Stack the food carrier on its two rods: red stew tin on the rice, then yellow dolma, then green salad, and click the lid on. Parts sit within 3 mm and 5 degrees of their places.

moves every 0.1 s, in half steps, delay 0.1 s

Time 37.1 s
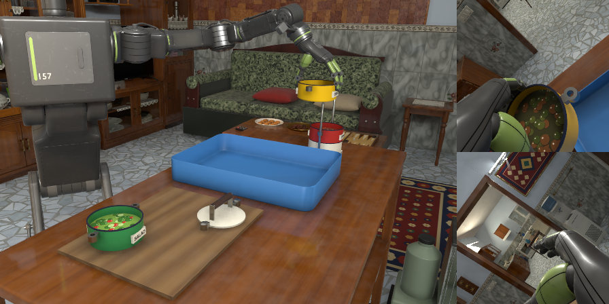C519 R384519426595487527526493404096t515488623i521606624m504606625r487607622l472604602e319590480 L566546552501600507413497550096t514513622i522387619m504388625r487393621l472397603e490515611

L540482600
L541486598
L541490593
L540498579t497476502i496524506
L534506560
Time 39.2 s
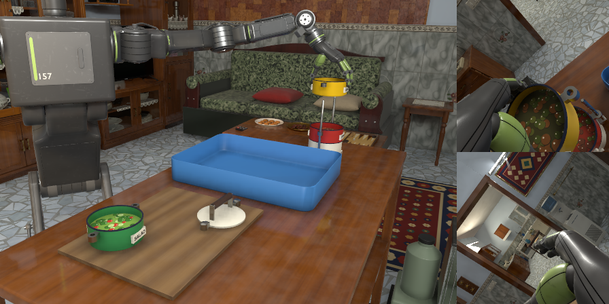C519 R383518426595487527526493404096t515488623i521606624m504606625r487607622l472604602e318590480 L584549589501600507413498549096t516513622i521387619m504389625r487394621l472397603e491516609

L500530494
L499530496
L496526500
L496518501
L496514501
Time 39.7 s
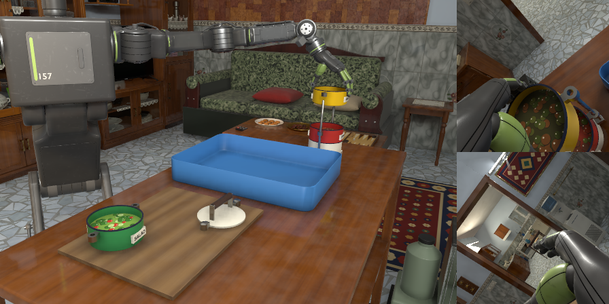C519 R384518426595487527526493404096t515488623i521606624m504606625r487607622l472604602e319590480 L585558587500600508413496549096t516513622i521387619m504389625r487394621l472397603e491516610

L497512499
L497510499
L497508499
L496504500
L496498500
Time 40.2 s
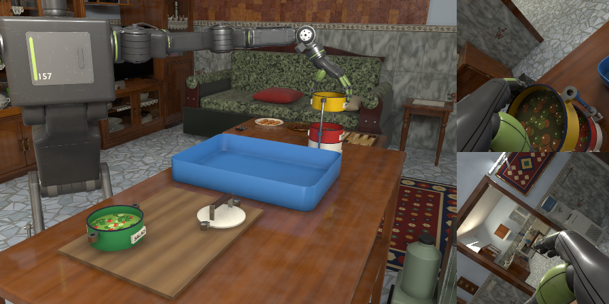C519 R383518426595487527526493404096t515488623i521606624m504606625r487607622l472604602e318590480 L585562588500600507413496549096t516513622i521387619m504389625r487394621l472397603e491517610

hold
hold
L497514499
L497536499t495475502i495525506m503523502r504510502
L496550501
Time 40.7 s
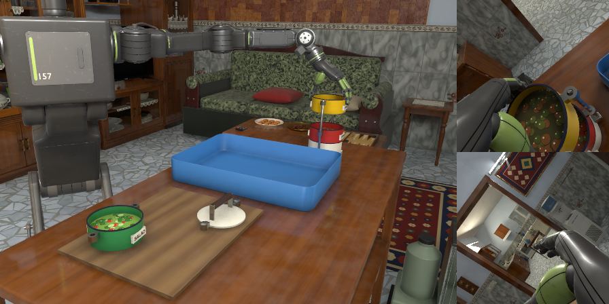C519 R383518426595486527526493404096t515488623i521606624m504606625r487607622l472604602e318590480 L585565587500600507413496549096t516513622i521387619m504389625r487394621l472397603e490517610

L496550501
L496538501
L496526500
L496516500
L497512499
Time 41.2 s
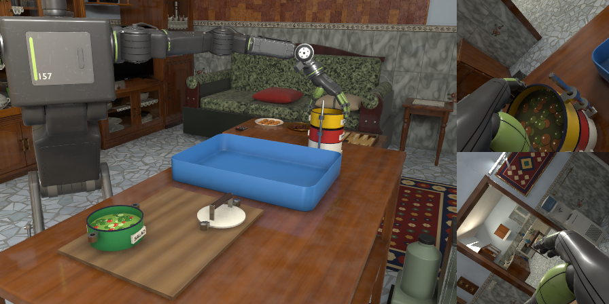C519 R383518426595487527526493404096t515488623i521606624m504606625r487607622l472604602e318590480 L584577588500600507413496549096t516513622i521387619m505389625r488394621l472397603e491518610

L498506501
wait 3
Lt497488502i497512504m501511502r502505501
Lt500499500i500500501m500500501r500500501
L497496499t500502500i500498499m500498499r500498499l500498498
L497494499t500504499i500497497m500496497r500496498l500496497
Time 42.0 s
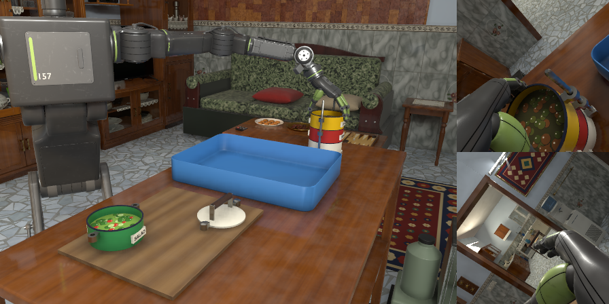C519 R383518426595486527526493404096t515488623i521606624m504606625r487607622l472604602e319590480 L584579588500600507413497549096t516514622i522384618m504387625r487392621l472397603e491518610

L497478499t500508497i499491493m500492493r501490494l500489492
L494462496t500514490i499485487m500489489r500487491l500489492
L478462477t499512491i500489491m500494493l500491493
L459472452t499505495i500498498m500498497l500495496
L447484431i500505505m500501501e477490529
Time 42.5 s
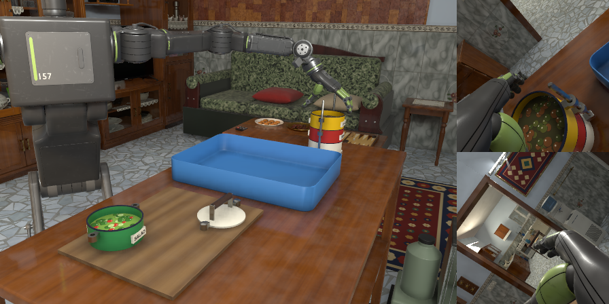C519 R383518426595486527526493404096t515488623i521606624m504606625r487607622l472604602e319590480 L582572584500600507413497549096t515530613i521371607m504377615r488379612l472384593e490517612

L441494416t500498501i500508507e484490519
L439502406m500501501e491492510
L438504404t500499500
L440502403498500501500
L443504404
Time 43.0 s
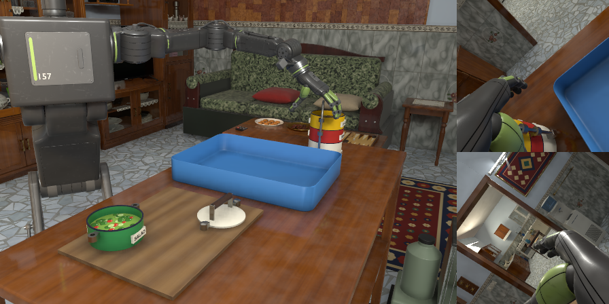C519 R383518426595486527526493404096t515488623i521606624m504606625r487607622l472604602e319590480 L566572561501600508413497548096t515528613i521379614m504378616r487378612l472383592e486514616

L442506403
L442506403
L440504403
L439504406
L437504407498502501500
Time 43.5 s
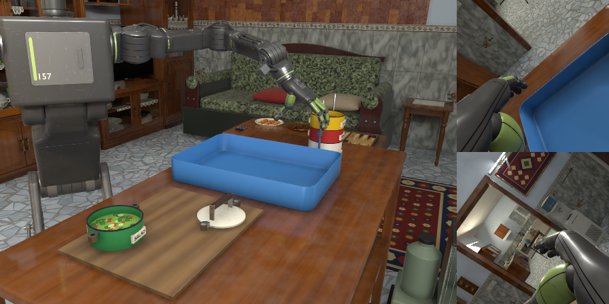C519 R383518426595487527526493404096t515488623i521606624m504606625r487607622l472604602e319590480 L551574536501600507413497548096t515527613i521379614m504378616r487378612l472383592e490514611

L435506407
L433506408495500498500
L430506411494498496500
L428504417491498495500
L424504418491498495500
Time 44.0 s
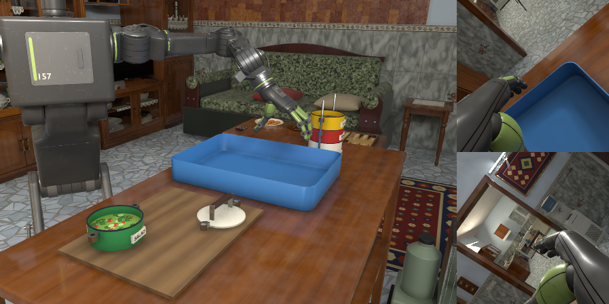C519 R383519426595487527526493404096t515488623i521606624m504606625r487607622l472604602e319590480 L534576511503600504412501548096t515527613i521379614m504378616r487378612l472383592e497519599

L421506420491498495500
L420506422491498493500e523518433
L417506425489498494500
L414504429488498492500
L409508433488498492500
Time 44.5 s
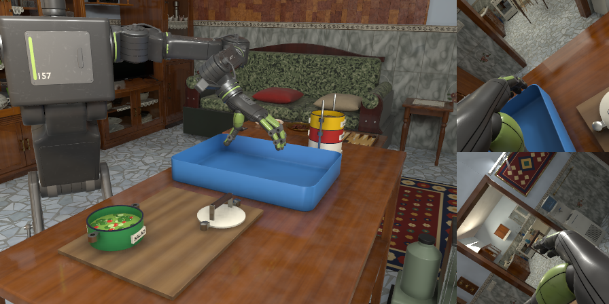C519 R384518426595487527526493404096t515488623i521606624m504606625r487607622l472604602e319589480 L513578490509599495412511546096t515527613i521379614m504378616r487378612l472383592e503524581

L409506433488496492500
L408506435489496494500e499530399
L405506439488498492500e491528396
L404504441488498492500
L402506442490498491500
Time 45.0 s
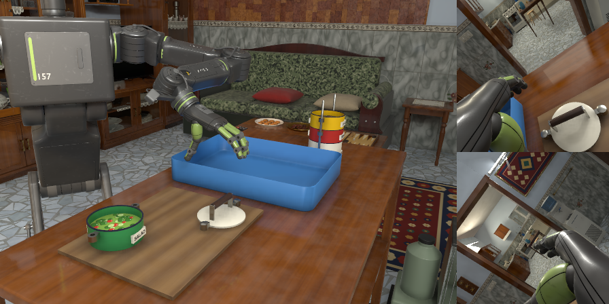C519 R383519426595486527526493404096t515488623i521606624m504606625r487607622l472604602e319590480 L490580472517597484412523541096t515527613i521379614m504378616r487378612l472383592e504532556

L404508441490498491500
L404506443489498494500e452532394
L402506444489498494500e442528396
L404506443491498493500e432526400
L404508443491498495500e428504400
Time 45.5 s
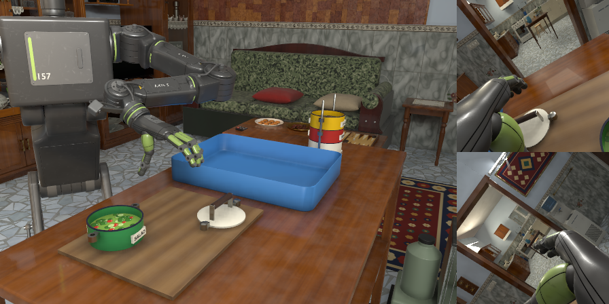C519 R383519426595486527526493404096t515488623i521606624m504606625r487607622l472604602e319590480 L464582456524594475413533536096t515527613i521379614m504378616r487378612l472383592e492542527

L408506442491498495500e425470398
L414502441493498494500e423464408
L421502443494500496500e421480426
L439504455e438496452
L460502469498500501500e456500470
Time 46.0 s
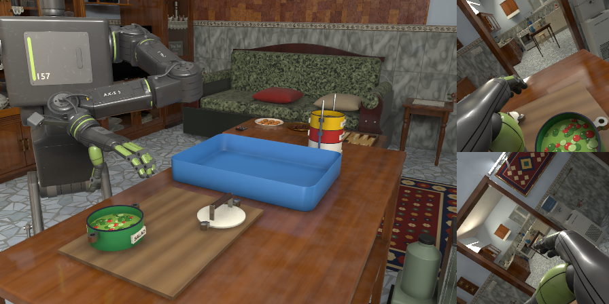C519 R383519426595486527526493404096t515488623i521606624m504606625r487607622l472604602e319590480 L441584440529591470414539533096t515527613i521379614m504378616r487378612l472383592e472538503

L481500486
hold
hold
hold
hold
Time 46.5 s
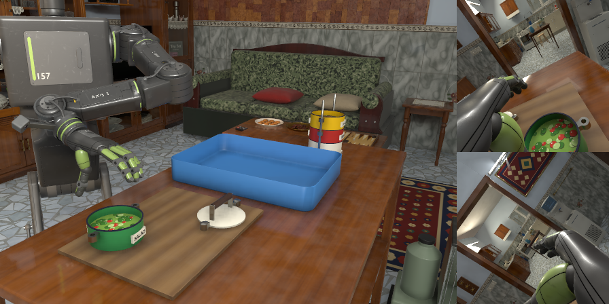C519 R383519426595486527526493404096t515488623i521606624m504606625r487607622l472604602e319589480 L438584437529591469414539533096t515527613i521379614m504378616r487378612l472383592e466538499

hold
L501498504
L504498505
L504498505
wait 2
L503504501506500504500
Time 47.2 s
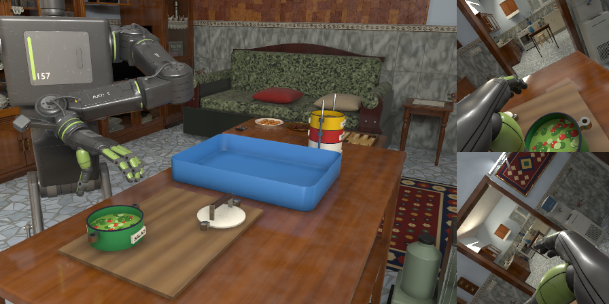C519 R383519426595486527526493404096t515488623i521606624m504606625r487607622l472604602e319589480 L438584437529591469414539533096t515527613i521379614m504378616r487378612l472383592e466539499

L506510500513498510500
L510516498520496513500
L514522497526496518500
L513524495530496521500
L513524495530496521500
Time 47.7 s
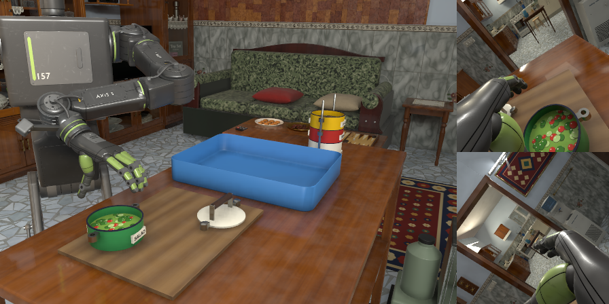C519 R383519426595486527526493404096t515488623i521606624m504606625r487607622l472604602e319589480 L439588437521596484410525535096t515527613i521379614m504378616r487378612l472383592e467539500

L513526495529496519500
L513530495526496518500
L510536498519498514500e492506497
L504538500512500508500
L503536501
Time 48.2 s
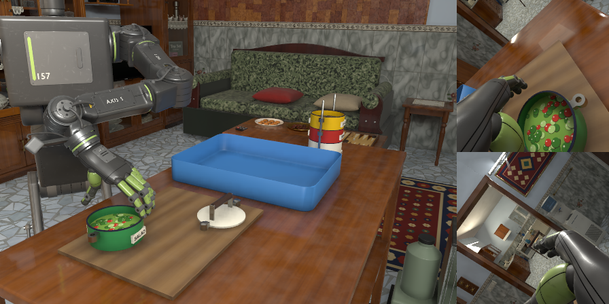C519 R383519426595486527526493404096t515488623i521606624m504606625r487607622l472604602e319589480 L442597436504600509407501536096t515527613i521379614m504378616r487378612l472383592e466541499

L501530502
L501518504
hold
hold
hold
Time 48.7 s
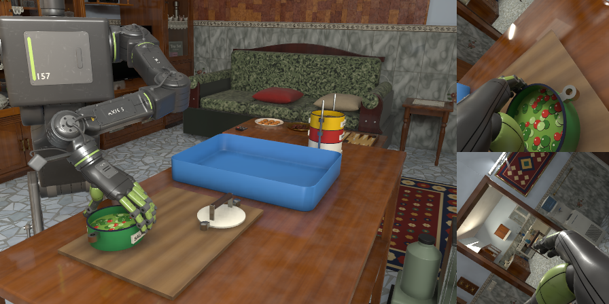C519 R383519426595486527526493404096t515488623i521606624m504606625r487607622l472604602e319589480 L442604436503599511407499536096t515528613i521379614m504378616r487378612l472383592e464544499

Lt500499501i500505504m500506504r500504503l500505505
hold
Li500505504m500506504r500504503l500505504
Lt500498501i500506504m500505503r500504503l500507505
Lt500497502i500502500m500505503r500504503l500509506
Lt500496503i500501500m500505503r500504503
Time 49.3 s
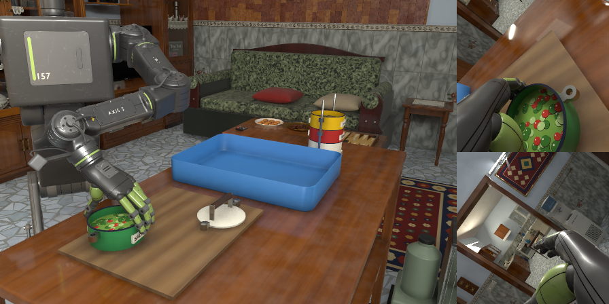C519 R383519426595486527526493404096t515488623i521606624m504606625r487607622l472604602e319589480 L442604436503599511407499536096t515526615i521383618m504385621r488383615l472392600e464544500

Lt500496503m500505503r500505503l500504502
Lt500495503m500505503r500505503l500504502
Lt500495502m500501500r500505503l500502501
Lt500494503r500505502l500498499
Lt500494502i500503501m500504500l500495497
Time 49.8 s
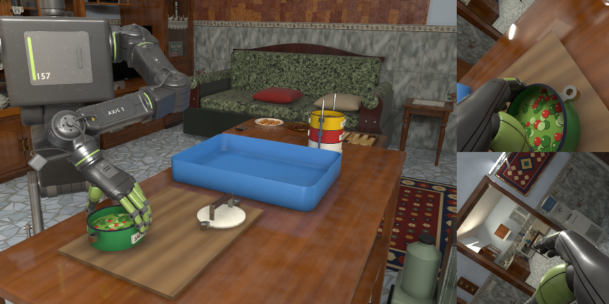C519 R383519426595486527526493404096t515488623i521606624m504606625r487607622l472604602e319589480 L442604436503599511407499536096t515519619i521384618m504390624r488390620l472401605e464544500

Lt500482505i500510504m500510502r500502501
Lt501468505i499517506m500514503
Lt500465504i499519506m500517503
L503496501r500501500
L503490503i499519506m501519502r500507502
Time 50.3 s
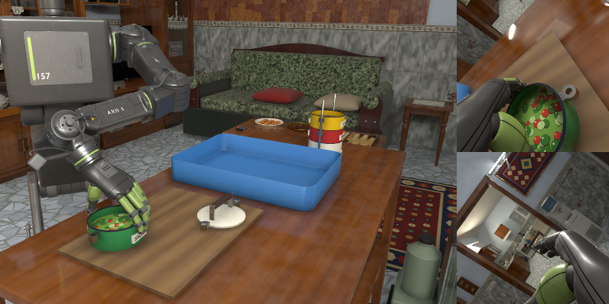C519 R383519426595486527526493404096t515488623i521606624m504606625r487607622l472604602e318589480 L442603436503599511407499536096t516512622i521386619m504389624r488393622l472396602e464544499

L508478510t499469503i499520506
L517464521m501520502
L533456539
L551450559
L567448570t496470502m501521502r502506501e582460556
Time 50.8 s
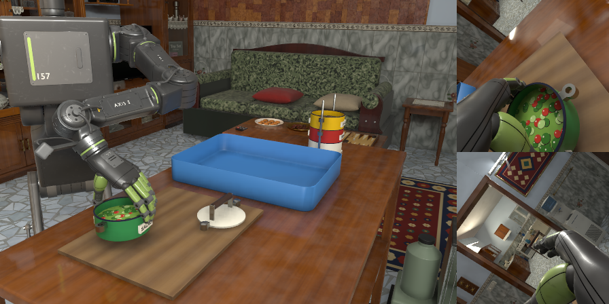C519 R383519426595486527526493404096t515488623i521606624m504606625r487607622l472604602e319589480 L446598440503599511407499536096t517512622i521385618m504388624r487394622l472396602e470542502

L573450574e584432559
L575456576e574430563
L575458576501498502500e570452578
L576460577t494471502m502522502r502507502e563470587
L577460575e557472594
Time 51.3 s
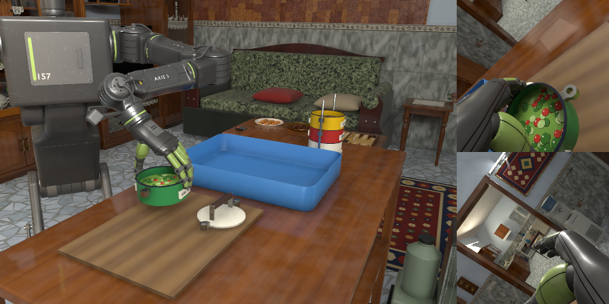C519 R383519426595486527526493404096t515488623i521606624m504606625r487607622l472604602e318590480 L465586459503599510407499535096t517511623i522385618m503388624r487393621l472396602e491529520

L577462575502502499500
L577462575500504500500
L578464577
L578464577500502500500t495472502i498521506m501523502r502508502
L575464576500504500500
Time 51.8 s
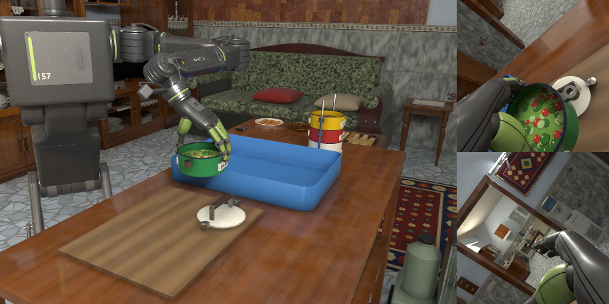C519 R383519426595486527526493404096t515488623i521606624m504606625r487607622l472604602e318590480 L486577480502599510407498537096t515511623i522385618m504388624r487393621l472396602e503523548

L573464576
L572466579499504498500
L572466579
L573464581500504500500t496473502i497521506m502523502r502509502
L571466582498504501500
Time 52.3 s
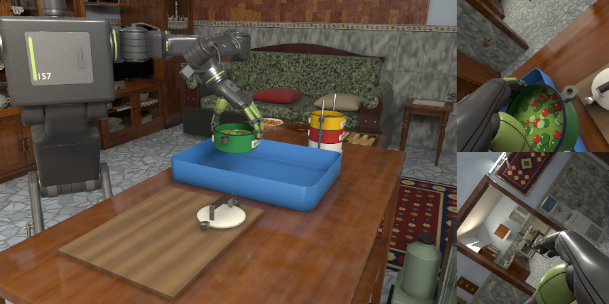C519 R384519426595487527526493404096t515488623i521606624m504606625r487607622l472604602e319590480 L506569500503599510408499540096t515511623i522385618m504388624r487393621l472396602e504520580

L569466582
L568466585499504498500
L566466586
L566468586498504501500t495474502m502524502r503509502e458504573
L566468586498504501500e459508564
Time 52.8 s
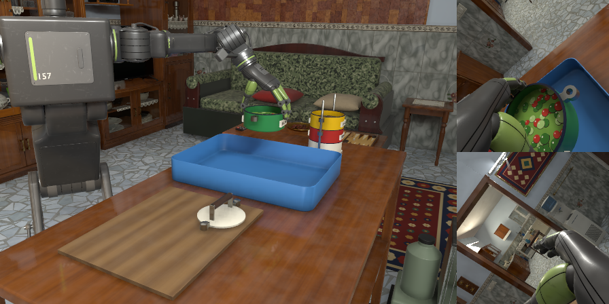C519 R384518426595487527526493404096t515488623i521606624m504606625r487607622l472604602e319590480 L525561522503600509410498543096t515511623i522385618m504388624r487393621l472396602e494519605

L565468588e460508550
L563468587499502498500e465508542
L563470587499504498500e469508536
L563472589e477506524
L563470589500502500500t496475502i496522506
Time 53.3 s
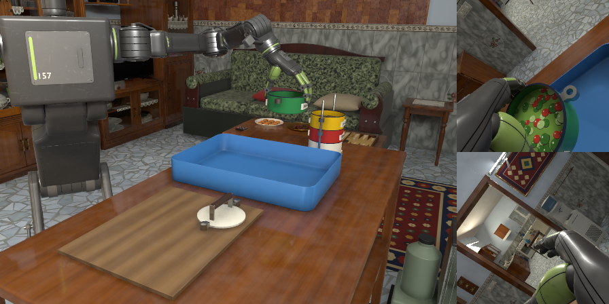C519 R383518426595487527526493404096t515488623i521606624m504606625r487607622l472604602e319589480 L543554545502600507411498546096t515512622i522386618m504388624r487393621l472396602e484521618

L564470586499504498500
L564474584
L564476584
L567476583
L568478580e525502475
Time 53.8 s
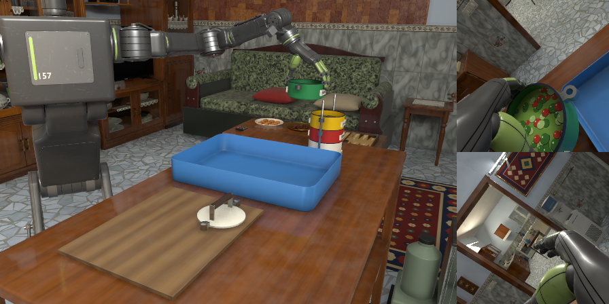C519 R383518426595486527526493404096t515488623i521606624m504606625r487607622l472604602e319589480 L562548569502600507412499548096t515512622i522386618m504388624r487393621l472396602e481521621

L568482574502500499500
L564490563
L556498549
L542510531
L529522514
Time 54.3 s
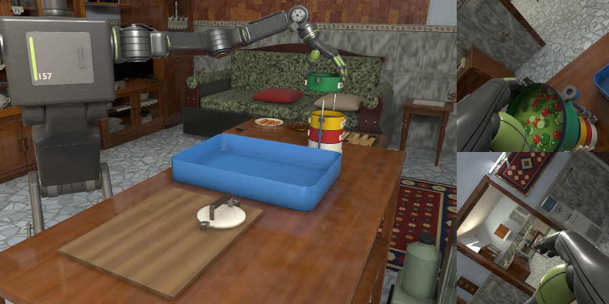C519 R384518426595487527526493404096t515488623i521606624m504606625r487607622l472604602e318590480 L580546587502600507413498549096t515512622i522386618m504388624r487393621l472396602e489520612

L517522506
L504510500t497475502m502525502r503510502
hold
L496494500
hold
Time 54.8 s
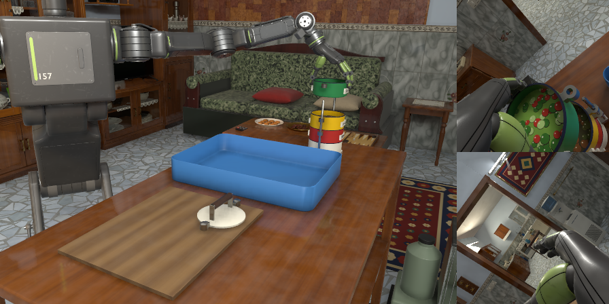C519 R384518426595487527526493404096t515488623i521606624m504606625r487607622l472604602e318590480 L585550589502600507413498549096t515512622i522386618m504388624r488393621l472396602e491519609

L497502499
L497514499500498500500
L495526498
L496532500500498500500
L496530500
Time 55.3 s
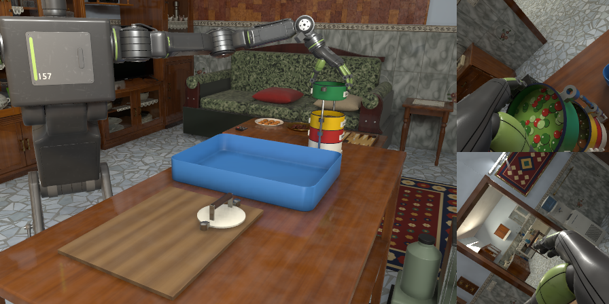C519 R384518426595487527526493404096t515488623i521606624m504606625r487607622l472604602e318590480 L584554589502600507412498548096t516512622i522386618m504388624r488393621l472396602e491520610

L496522500
L497516499
L497512499
L497512499
L496518500
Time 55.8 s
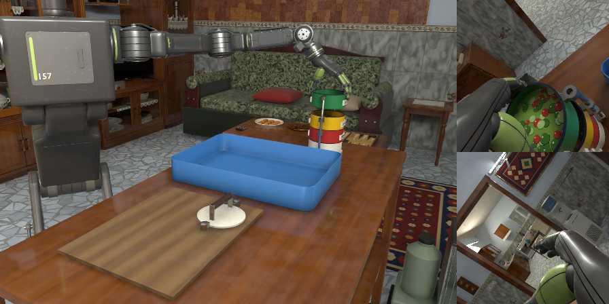C519 R383518426595486527526493404096t515488623i521606624m504606625r487607622l472604602e318590480 L584560589502600507412499547096t516512622i522386618m504388624r487393621l472396602e490521612

L498522501
Lt501466502i499518506m500517502r500505501
hold
hold
L500510504
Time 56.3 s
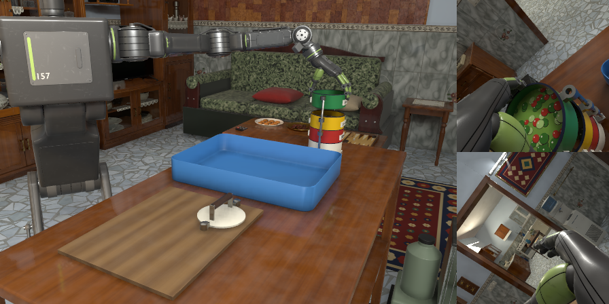C519 R383518426595486527526493404096t515488623i521606624m504606625r487607622l472604602e319590480 L584561589504600506412500547096t515510623i522384618m503387624r486392621l472396602e489521612

L498500505r501505501
L498492505501500504500
L496486506
L494484502
Lt497468501r502504501
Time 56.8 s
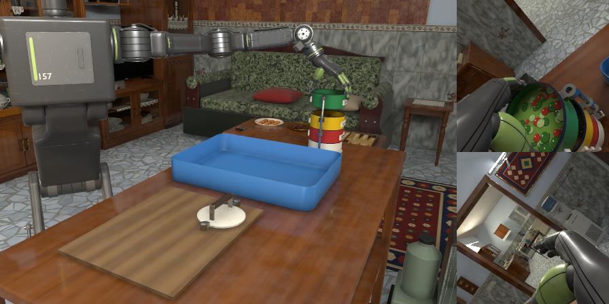C519 R384518426595487527526493404096t515488623i521606624m504606625r487607622l472604602e319590480 L584560590501600507412498548096t517509623i522384618m503386624r486392621l472396602e489520612

hold
hold
hold
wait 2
L494492496t496469501
hold
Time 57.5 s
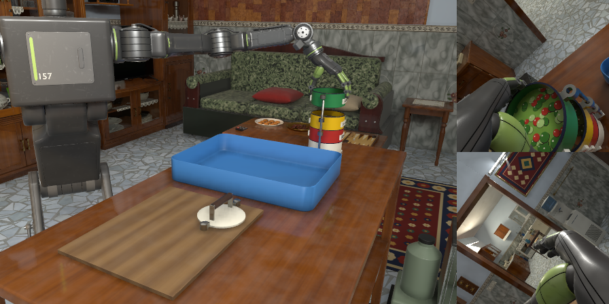C519 R384518426595487527526493404096t515488623i521606624m504606625r487607622l472604602e318590480 L584559590501600507412498547096t517509623i522384618m503386624r486391620l472396602e489520612

hold
hold
L502500495498500501500
L504504490494500502500
L503506490
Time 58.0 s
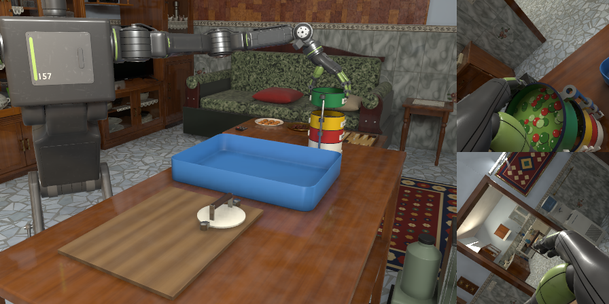C519 R383518426595486527526493404096t515488623i521606624m504606625r487607622l472604602e318590480 L584559589501600507412498547096t516509623i522384618m503386624r486391620l472396602e489520612

L499510496
L496512500
L496512501
L498506501
hold
